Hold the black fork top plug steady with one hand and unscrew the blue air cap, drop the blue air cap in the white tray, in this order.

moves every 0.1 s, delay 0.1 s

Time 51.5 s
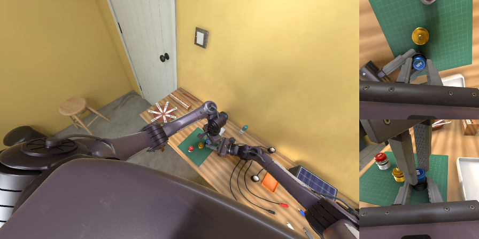C556 R542684330418538543547500588030e601606239 L542678330500600501439499579027e474611297

L500498499500445499500e505520464
L498498499500445500500e501512476
L498498499500445500500e500503493
L498498500500450499500e500499503
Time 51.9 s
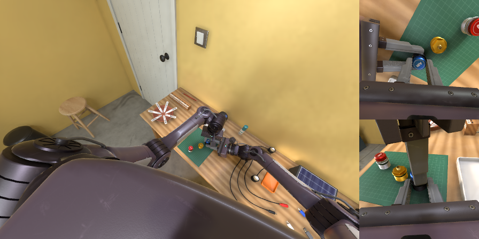C556 R542684330418538543547500589030e600606239 L542678330499600500400499507027e475617286

L499498500500459499500e501498505
L499498500500472500500
L499497500500488500500
Le501498504
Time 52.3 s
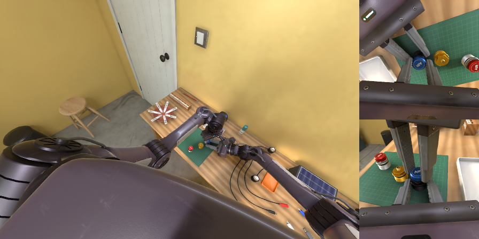C556 R542684330418538543547500588030e600607239 L542678330499600500410499456027e475616286

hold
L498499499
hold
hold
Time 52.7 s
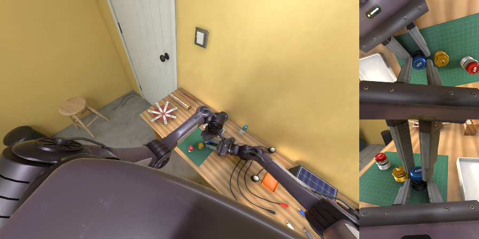C556 R542684330418538543547500588030e601606239 L542677330500600500410500456027e475616286

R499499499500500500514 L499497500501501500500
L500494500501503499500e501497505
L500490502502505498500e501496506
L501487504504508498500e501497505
